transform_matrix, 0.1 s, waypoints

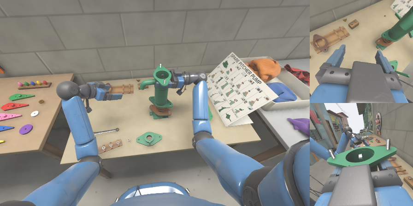R 591 -77 308, 0 100 9, 100 0 0, 78. L 602 159 228, 54 -54 -65, -71 -71 0, 94. Base. Camera 110 -9 716, 63 -7 -78, -11 -99 0
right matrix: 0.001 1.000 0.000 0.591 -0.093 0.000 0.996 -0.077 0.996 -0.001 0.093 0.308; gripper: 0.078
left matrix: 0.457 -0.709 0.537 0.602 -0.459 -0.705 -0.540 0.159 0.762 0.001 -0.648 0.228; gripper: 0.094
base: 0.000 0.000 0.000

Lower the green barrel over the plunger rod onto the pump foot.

right matrix: -0.003 1.000 -0.001 0.589 -0.093 0.001 0.996 -0.076 0.996 0.003 0.093 0.312; gripper: 0.068
left matrix: 0.458 -0.707 0.538 0.600 -0.456 -0.707 -0.540 0.159 0.763 0.002 -0.647 0.229
